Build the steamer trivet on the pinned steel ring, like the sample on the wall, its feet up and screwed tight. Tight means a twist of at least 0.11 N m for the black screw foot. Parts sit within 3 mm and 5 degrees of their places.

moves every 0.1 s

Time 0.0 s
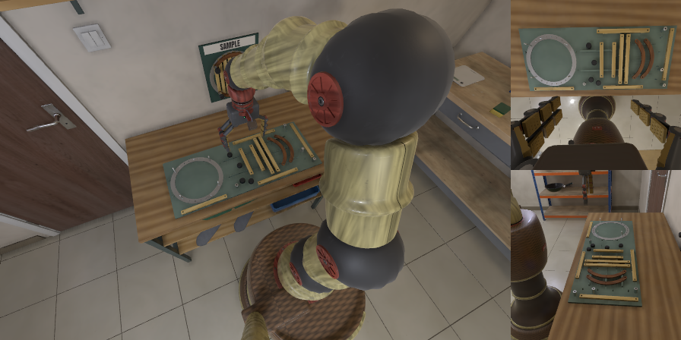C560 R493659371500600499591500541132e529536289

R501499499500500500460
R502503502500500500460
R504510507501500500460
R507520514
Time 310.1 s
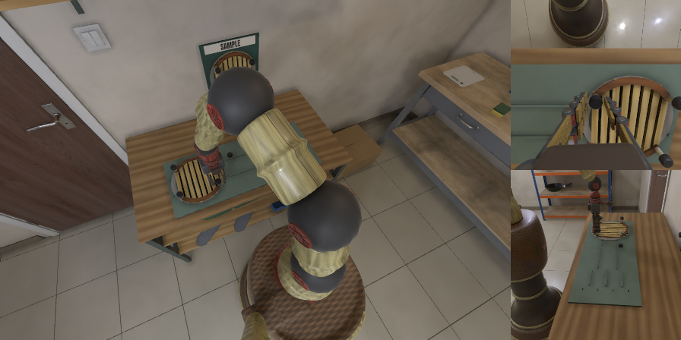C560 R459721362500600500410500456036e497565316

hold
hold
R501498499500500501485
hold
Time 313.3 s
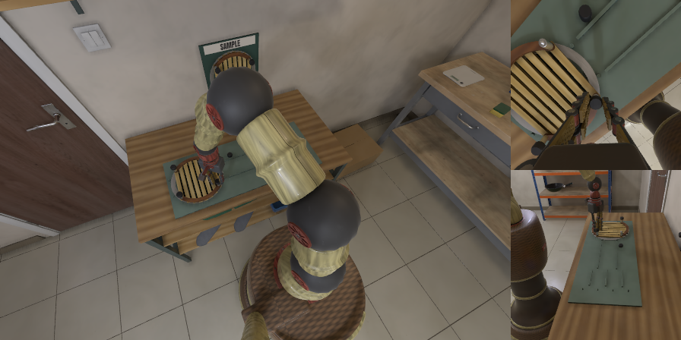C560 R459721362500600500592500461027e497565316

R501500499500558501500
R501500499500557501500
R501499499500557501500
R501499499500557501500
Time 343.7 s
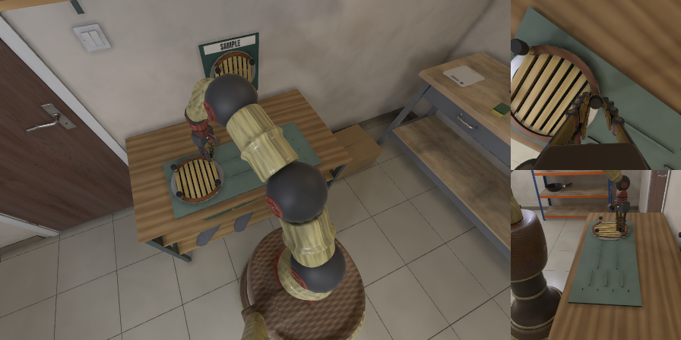C560 R446720398500600500560500580027e491580334

R501500500499557501500
R501500500499556501500
R501500499500556501500
R501500499500556502500
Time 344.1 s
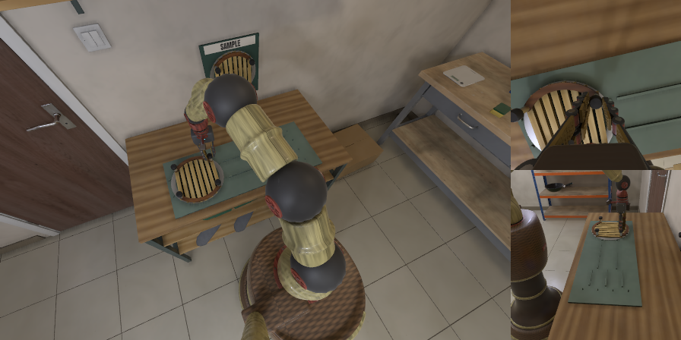C560 R446720398501600500599499511027e491581334

R501500500500557502500
R501500500500557502500
R501499500500556501500
R501499500500556501500
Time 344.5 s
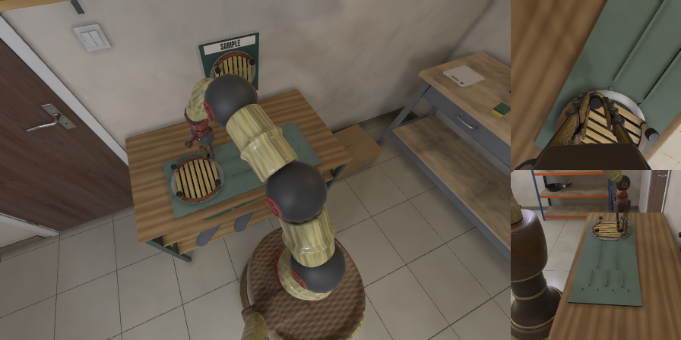C560 R446720398501600500576499435027e491581334

R501499500500557501500
R501499500500557501500
R501499500501556501500
R501499500501556501500
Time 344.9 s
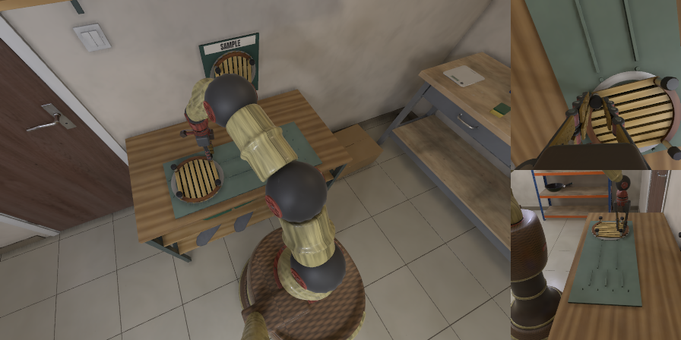C560 R446720398501600500504500400027e491581334

R501499500500553501500
R501499500501534501500
R501499500501513501500
hold
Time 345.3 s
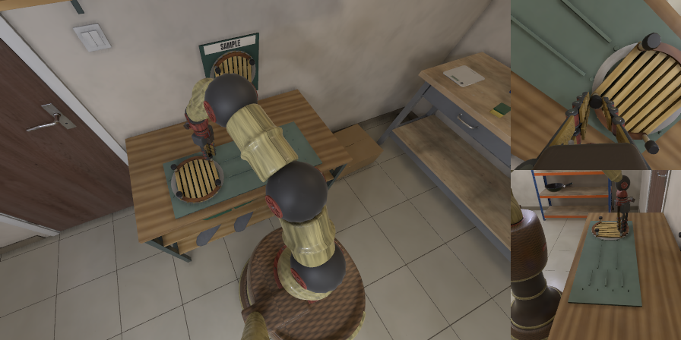C560 R446721398500600500455500411027e491580334

hold
R501499500500500500510
R501499500500500500509
hold
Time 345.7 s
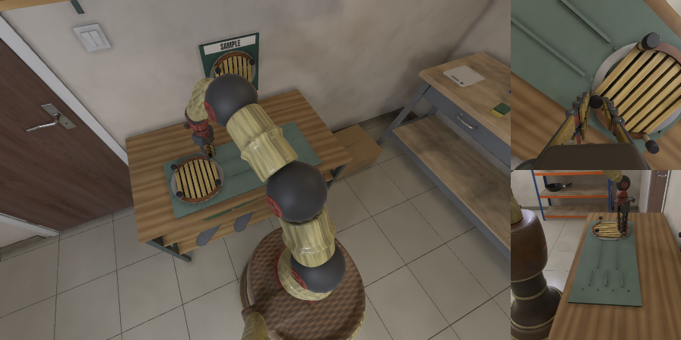C560 R446721398500600500455500411027e491580334

hold
hold
hold
R502498499500488500500
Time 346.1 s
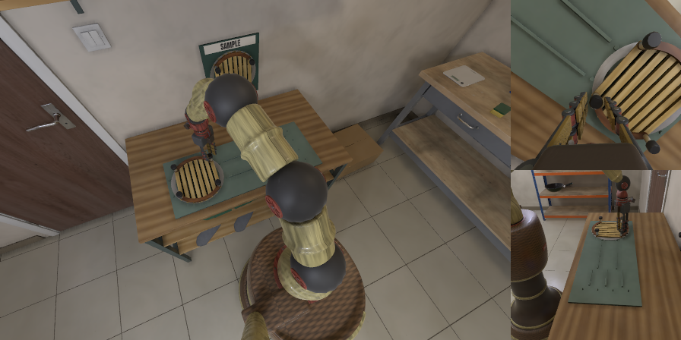C560 R446721398500600500455500411036e491580334

R501498499501466500500
R501498500501449500500
R501498499500444500500
R502498499500443500500
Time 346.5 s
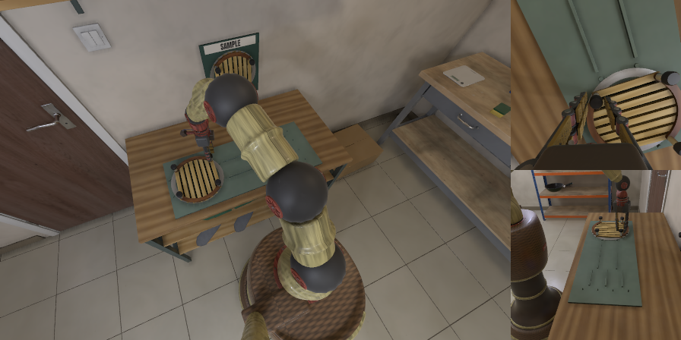C560 R446721398500600500517500401036e491580334

R502498500500443500500
R501498500501443499500
R501499499501444499500
R501499499500444500500
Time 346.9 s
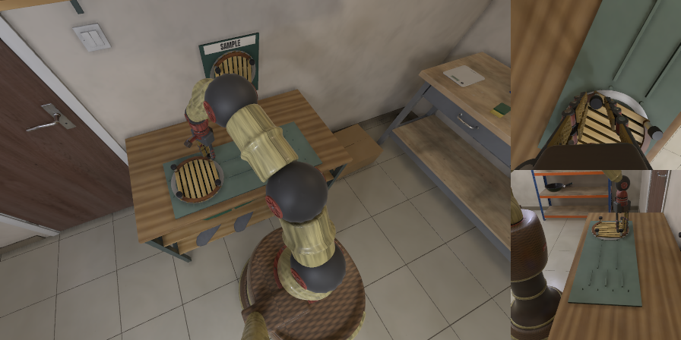C560 R446721398500600500585500447036e491580334

R501498500500443500500
R501498500500443500500
R501498499501443500500
R502498499501443500500
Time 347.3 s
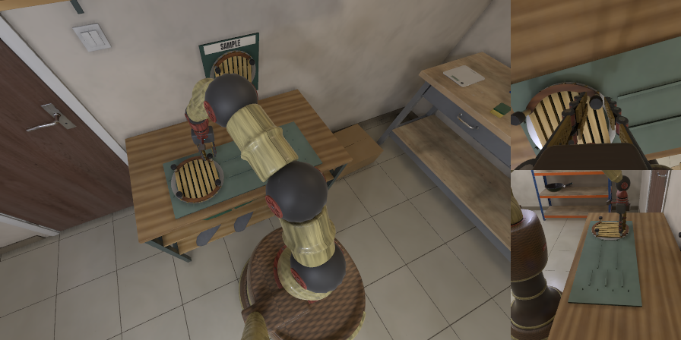C560 R446721398500600500596500527036e491580334

R502498499501443499500
R501498500500444499500
R501498500500444500500
R501498500500443500500
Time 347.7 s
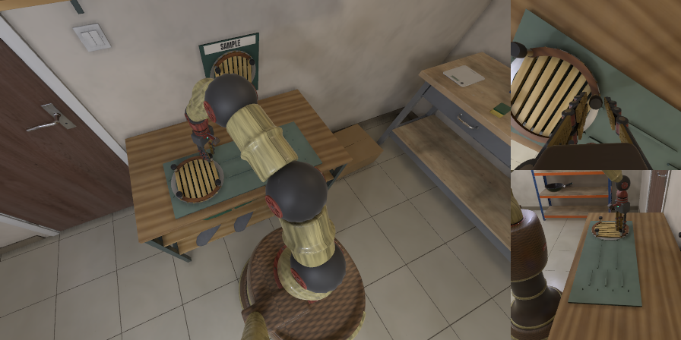C560 R446721398500600500545500589036e491580334

R502498499501443500500
R501498499501443500500
R501499499501443500500
R501499499501444499500
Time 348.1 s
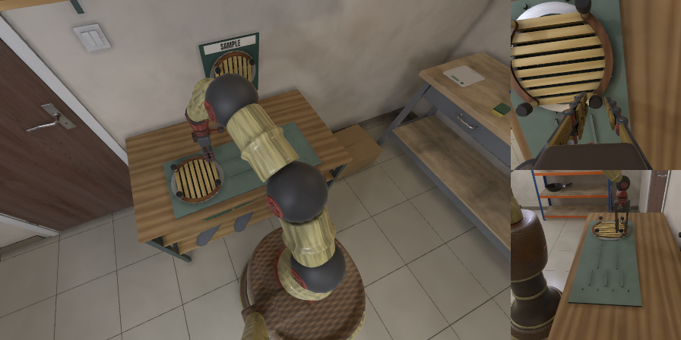C560 R446721398500600500463500593036e491580334

R501498499501444499500
R501498499500443500500
R501498500500443500500
R502498500500443500500
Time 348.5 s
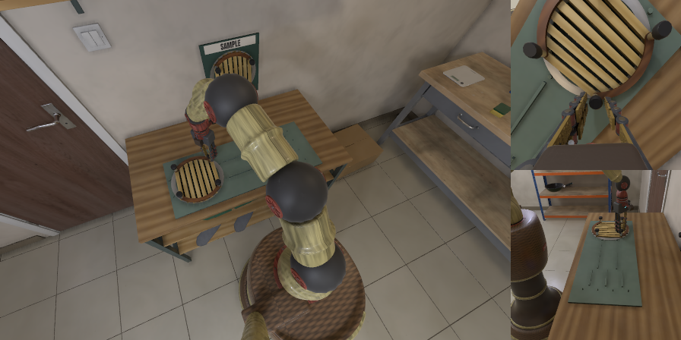C560 R446721398500600500406500535036e491580334

R501498500501443500500
R501498499501452500500
R501498498500467500500
R502497499500481500500
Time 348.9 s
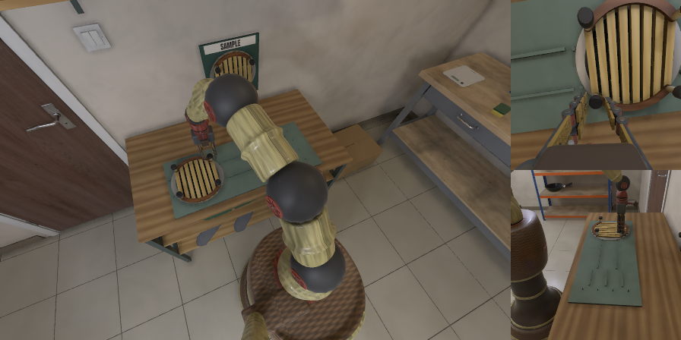C560 R446721398500600500405500468036e491580334

hold
hold
hold
R501499499500500500485
hold
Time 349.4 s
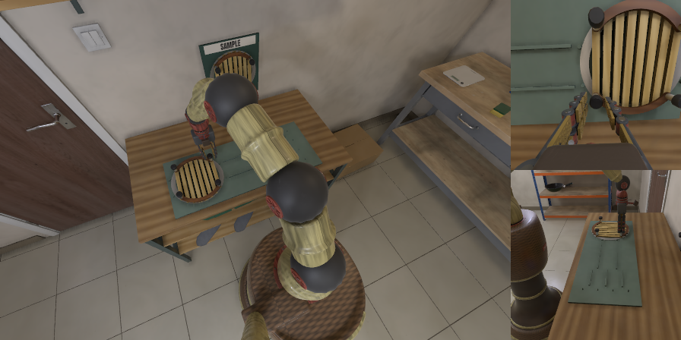C560 R446721398500600500408500461036e491580334

R501498499
hold
hold
hold
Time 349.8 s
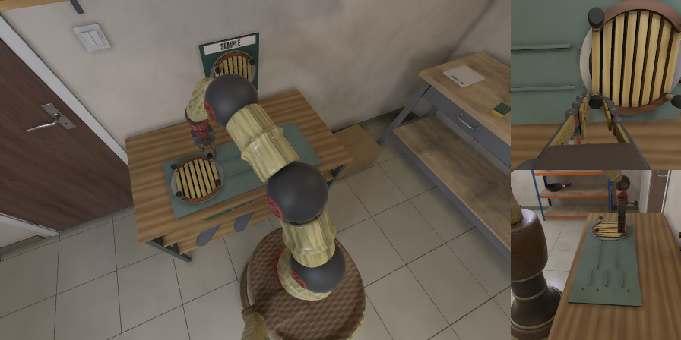C560 R446721398500600500408500461027e491580334

hold
hold
R501498499500504500500
R501499499500512500500
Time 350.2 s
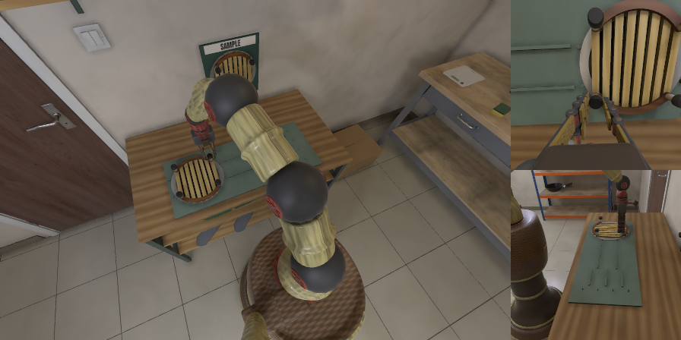C560 R446721398500600500407500464027e491580334

R501500499500525500500
R501500500500542501500
R502500500499553501500
R502500500499557501500
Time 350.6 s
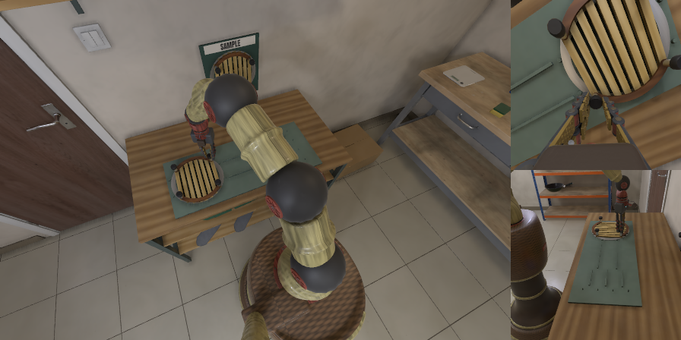C560 R446721398500600500402500517027e491580334

R502500499500557501500
R502500499500557501500
R502500499500557501500
R502499499500557501500
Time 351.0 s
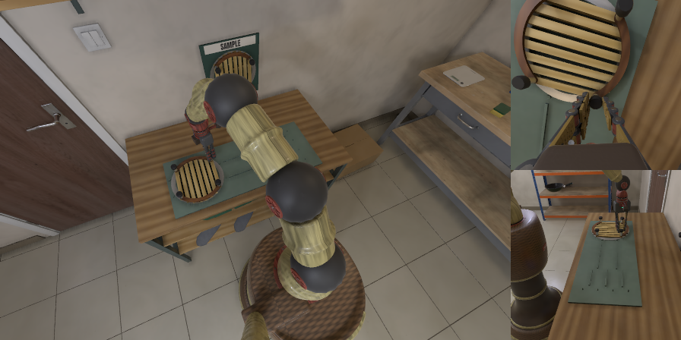C560 R446721398500600500447500585027e491580334

R502499499500557501500
R502499499499557501500
R502499499499557501500
R502499499500557501500
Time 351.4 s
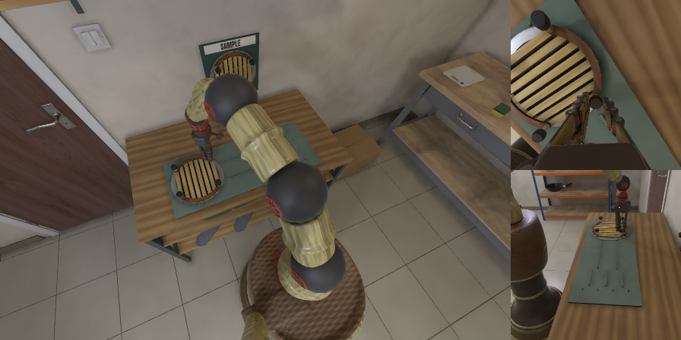C560 R446721398500600500528500596027e491580334

R502499499499557501500
R502499499499557501500
R501499499499556501500
R501499499499556501500
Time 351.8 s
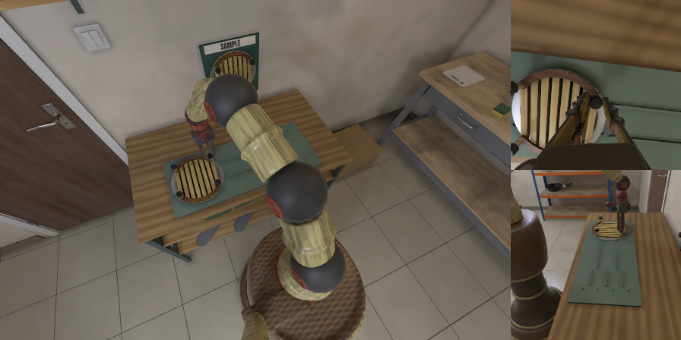C560 R446721398500600501590500544027e491580334

R501499499499557501500
R501499499499557501500
R501499499500557502500
R501499499500557502500
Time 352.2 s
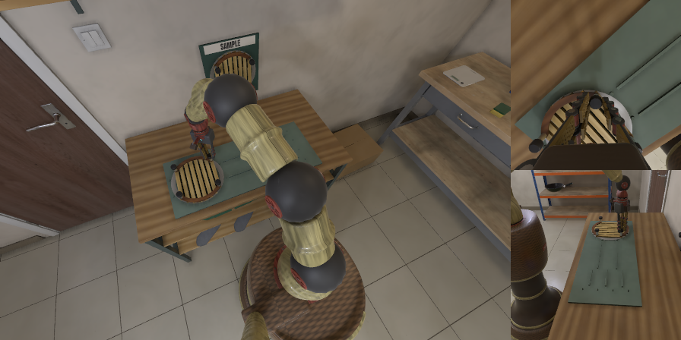C560 R446721398501600500593499463027e491580334

R501499499500557502500
R501499499500557501500
R501499499500557501500
R501499499500556501500
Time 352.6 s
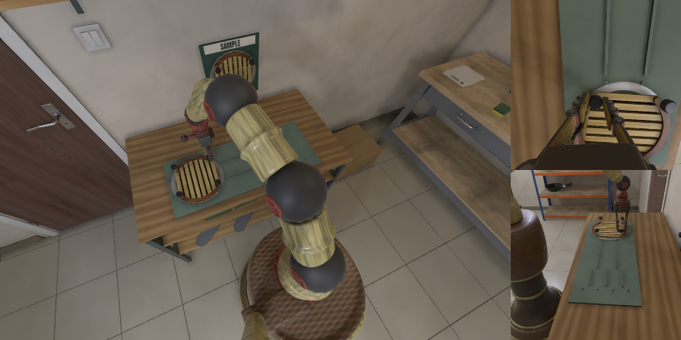C560 R446721398500600500534500406027e491580334

R501499499500556501500
R501499499500557501500
R501499499500545501500
R501499499500522501500
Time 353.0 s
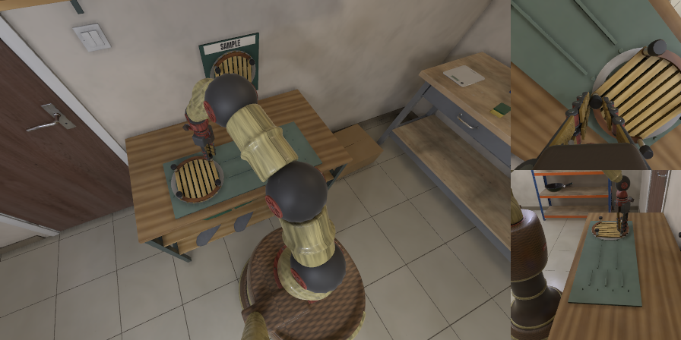C560 R446721398500600500459500409027e491580334

R501499499500506500500
hold
hold
hold
R501499499500499500510
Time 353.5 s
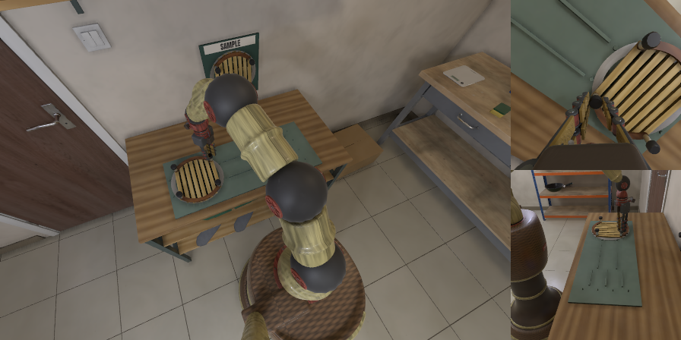C560 R446721398500600500454500411027e491580334

R501499499500499500509
hold
hold
hold
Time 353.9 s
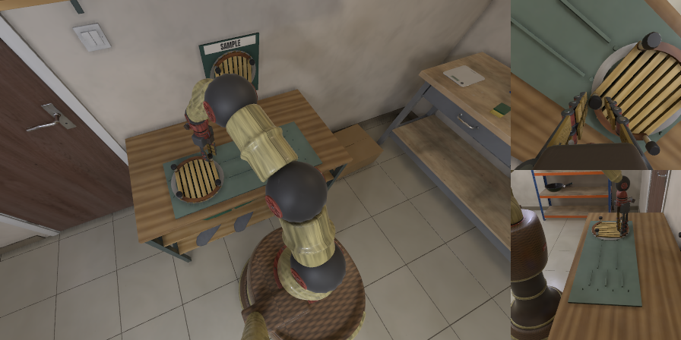C560 R446721398500600500455500411036e491581334

hold
R502497500500488500500
R501498500500466500500
R501498500501449500500
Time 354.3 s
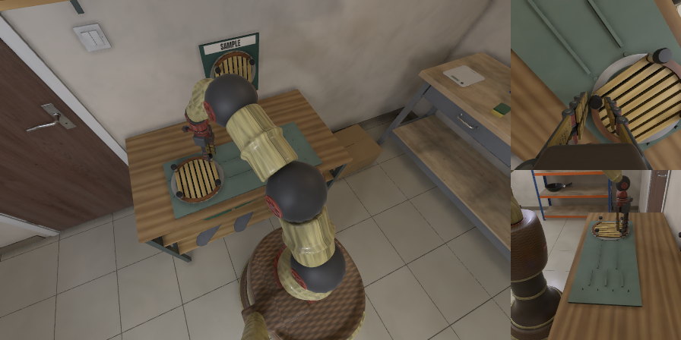C560 R446721398500600500486500401036e491580334

R501498500501444500500
R501498499500443500500
R501498499500443500500
R502499500500443500500
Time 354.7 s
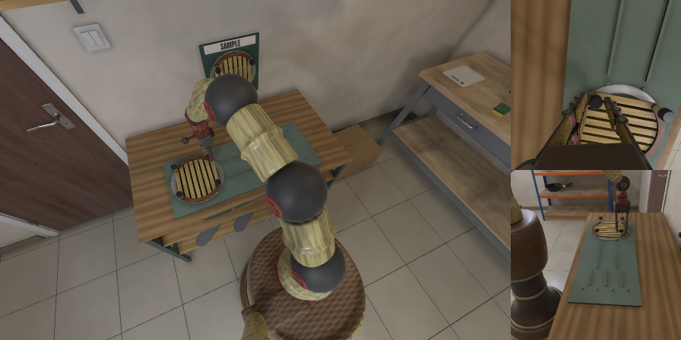C560 R446721398500600500564500423036e491580334

R502498500501443500500
R501498499501444500500
R501498499500444499500
R501498499500443499500
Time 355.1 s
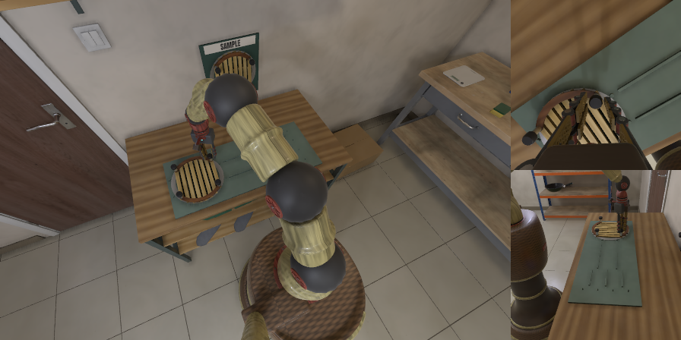C560 R446721398500600500600500496036e491580334

R501498500500443500500
R501498500501443500500
R502498500501443500500
R502498499501443500500
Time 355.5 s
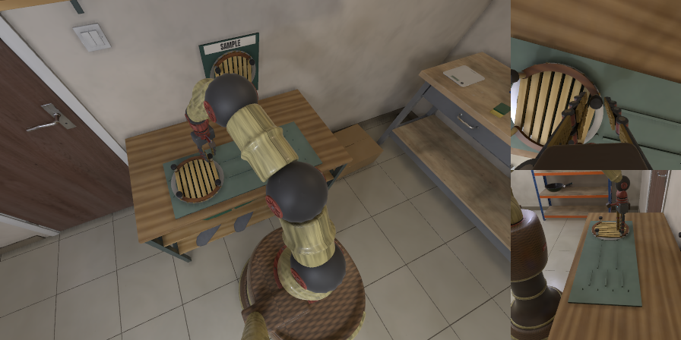C560 R446721398500600500570500572036e491580334

R501498499500444499500
R501499499500444499500
R501499499501443500500
R502498500501443500500
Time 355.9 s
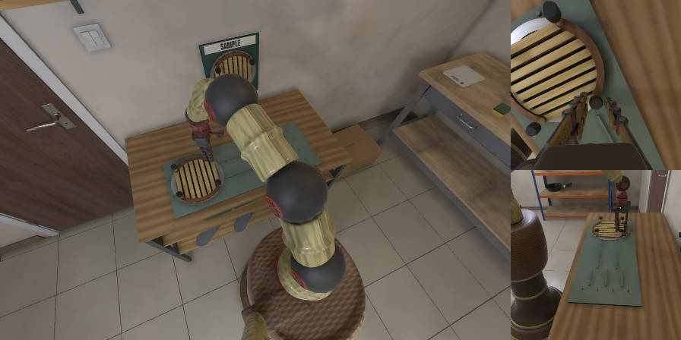C560 R446721398500600500494500600036e491580334

R501497500501443500500
R501498499500444500500
R501499499500444499500
R501499500501443499500
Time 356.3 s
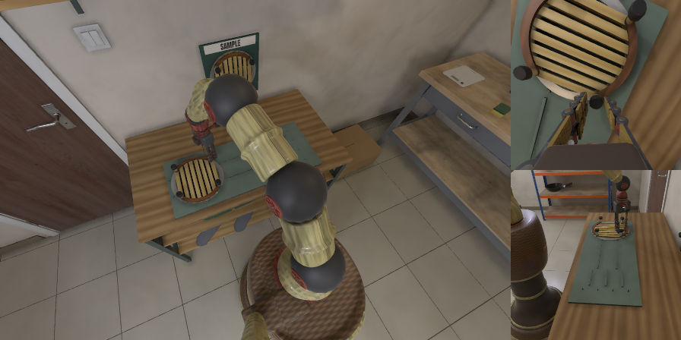C560 R446721398500600500422500562036e491580334

R501498500501443500500
R502498499500443500500
R502498499500443500500
R501498499500452500500
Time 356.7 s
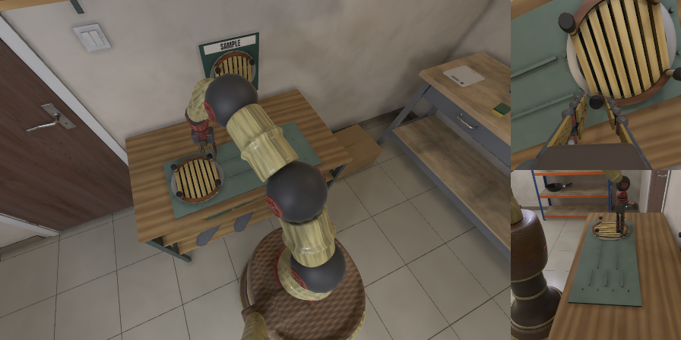C560 R446721398500600500401500485036e491580334

R501498499500467500500
R501497499500481500500
hold
hold
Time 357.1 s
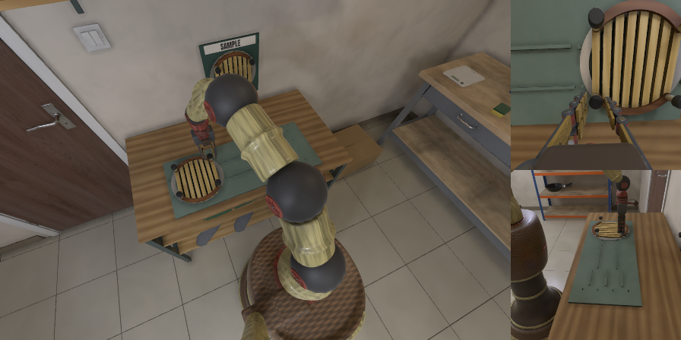C560 R446721398500600500408500462036e491580334

hold
R501499500501500500485
hold
hold
hold
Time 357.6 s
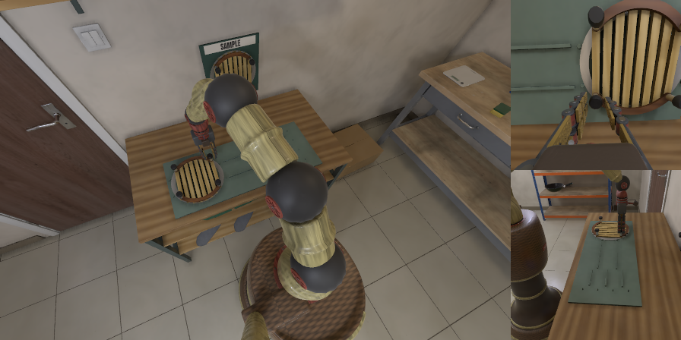C560 R446721398500600500408500461035e491580334

hold
hold
hold
hold
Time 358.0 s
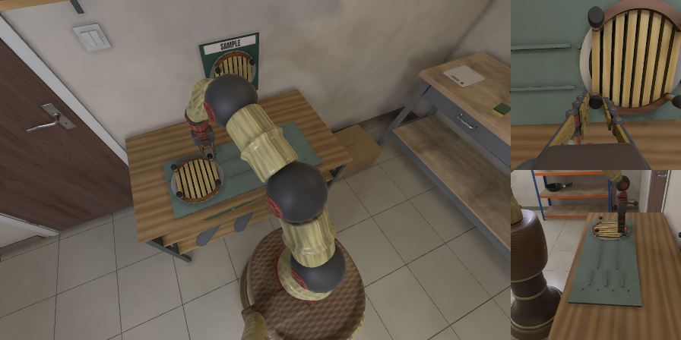C560 R446721398500600500408500462027e491580334

R502498499500504501500
R502499499500512501500
R501500499499525500500
R501500499499542501500
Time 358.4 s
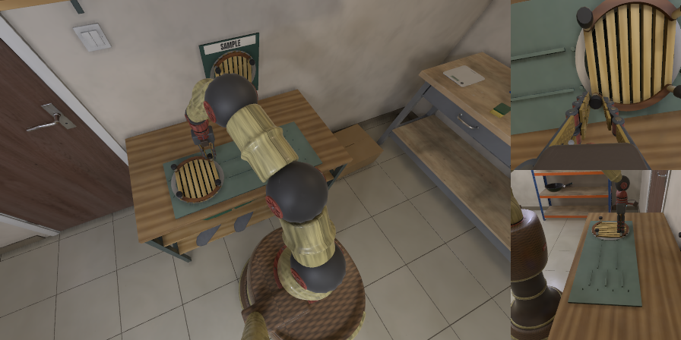C560 R446721398500600500402500479026e491580334

R502500499499553501500
R502500499499557501500
R502499499500557501500
R502499499500557501500
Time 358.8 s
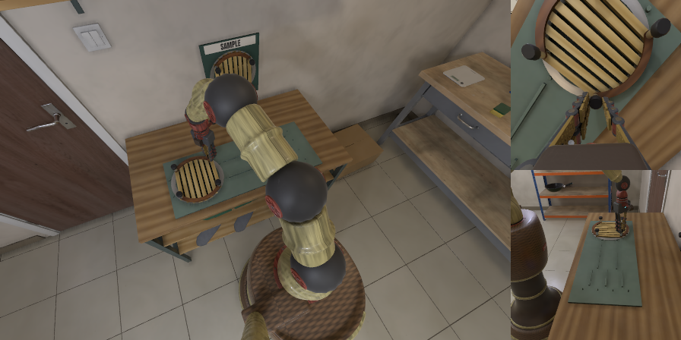C560 R446721398500600500417500556026e491580334

R502499499500557501500
R502499499500557501500
R502499499500556501500
R502499499500556501500
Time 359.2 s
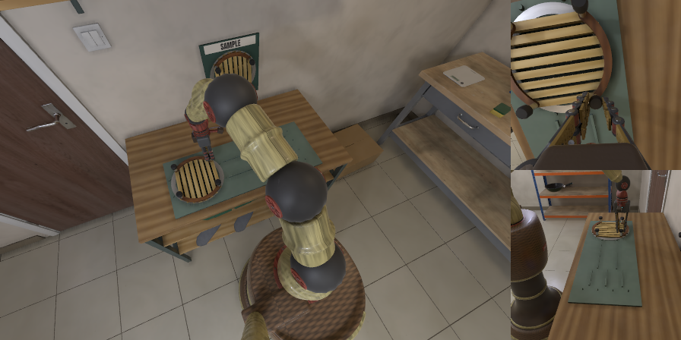C560 R446721398500600500486500599026e491580334

R502499499500557501500
R502499499500557501500
R502499499500557501500
R502499499500557501500
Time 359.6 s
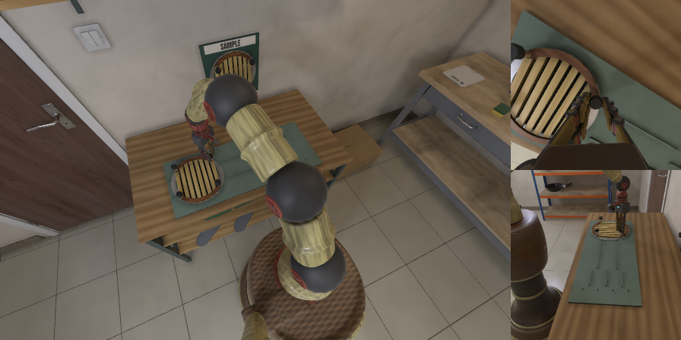C560 R446721398500600500564499577026e491580334

R501499499499557501500
R501499499499557501500
R501499499500557501500
R501499499500556502500
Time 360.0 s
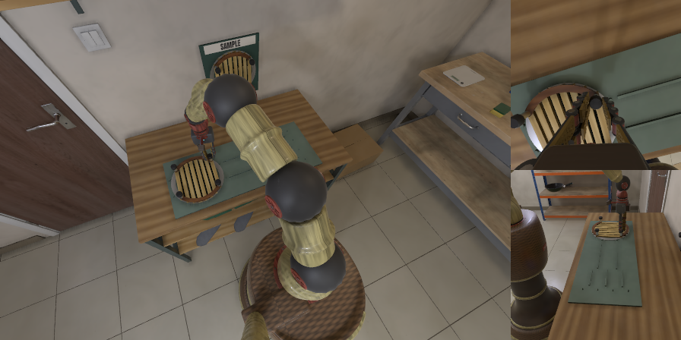C560 R446721398501600500600499503026e491581334

R501499499500556502500
R501499499500557502500
R501499499500557502500
R501499499500557502500
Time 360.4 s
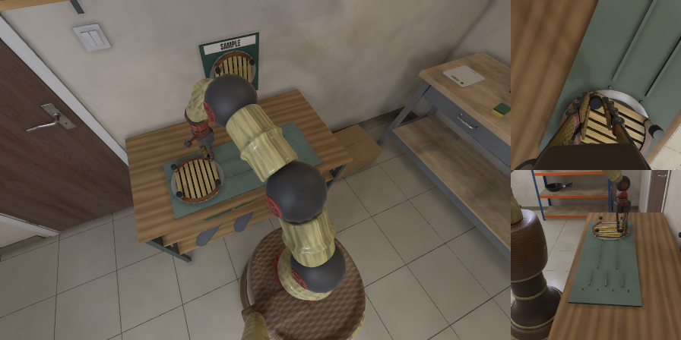C560 R446721398501600500570499428026e491581334

R501499499500557501500
R501499499500557501500
R501499499500557501500
R501499499500557501500
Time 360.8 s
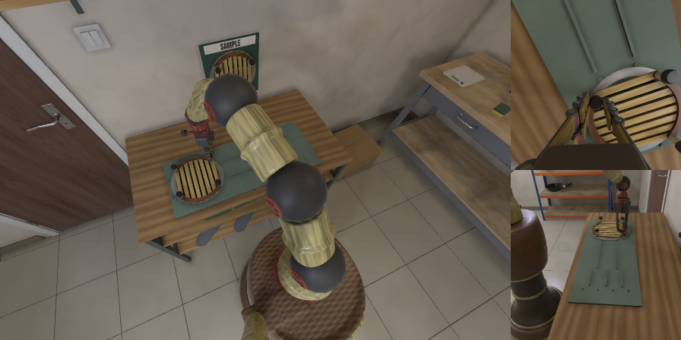C560 R446721398500600500493500400026e491581334

R501499499500544501500
R501499499500522501500
hold
R501499499500500500500
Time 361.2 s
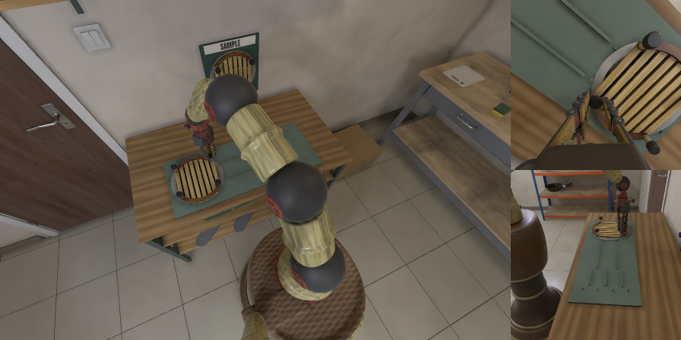C560 R446721398500600500454500411026e491580334

hold
hold
R501499499500500500510
hold
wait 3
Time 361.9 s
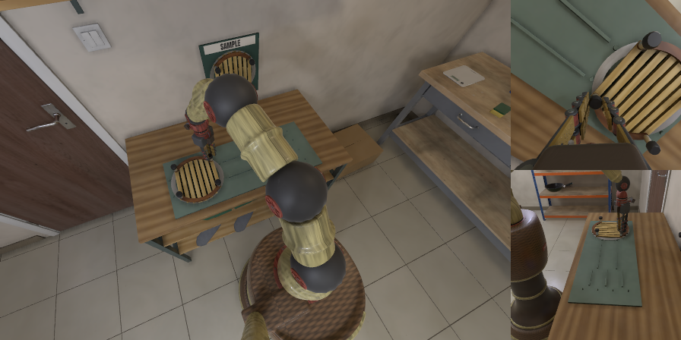C560 R446721398500600500454500411031e491581334

hold
hold
hold
R502497500500487500500
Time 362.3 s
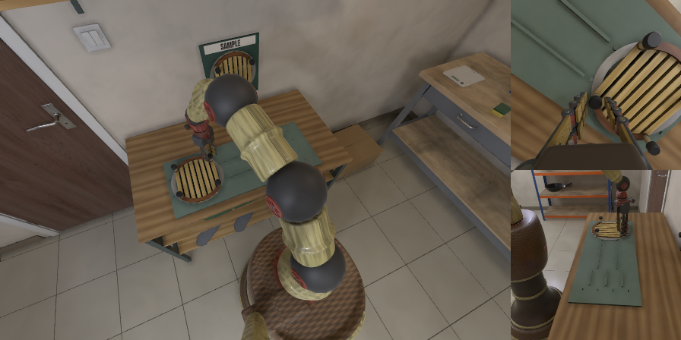C560 R446721398500600500456500410037e491581334

R501498500500465500500
R501498500501449500500
R501498499501444500500
R501498499500443500500
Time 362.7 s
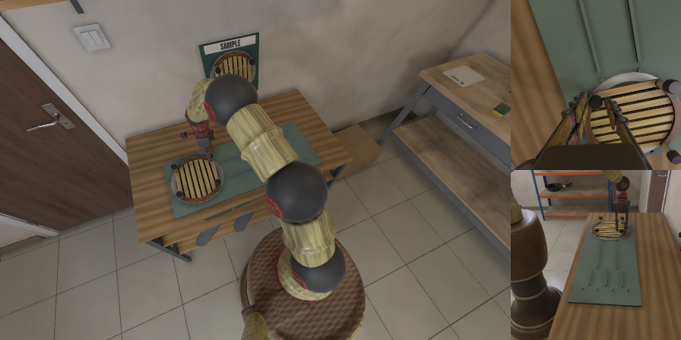C560 R446721398500600500527500404037e491580334

R501498499500443499500
R502499500500444499500
R501498500501444500500
R502498500500443500500
